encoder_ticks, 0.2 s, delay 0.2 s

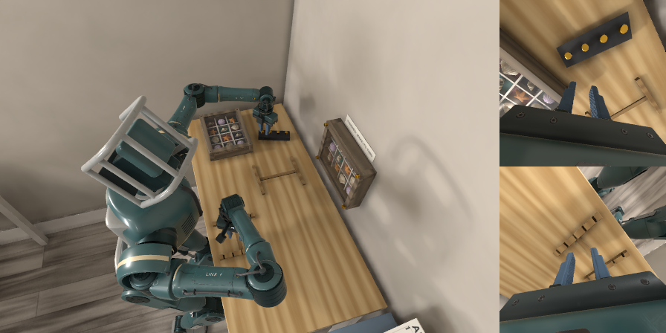R joints 106 16 -106 128 -85 72 38, 272 -20 122, 2 -1 -100, -95 31 -2, 31. L joints 73 78 -75 83 -93 87 51, 430 527 103, 0 0 -100, 73 -69 0, 27. Torso joints 349. Base. Camera 284 -539 1180, 4 62 -78, 100 -7 0
3255,2225,843,3505,1076,2871,2480,31,2875,2939,1193,2990,989,3043,2623,27,349,0,0,2048

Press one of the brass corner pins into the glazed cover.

3255,2225,843,3505,1076,2871,2479,31,2903,2934,1126,2857,1008,3000,2693,27,349,0,0,2048
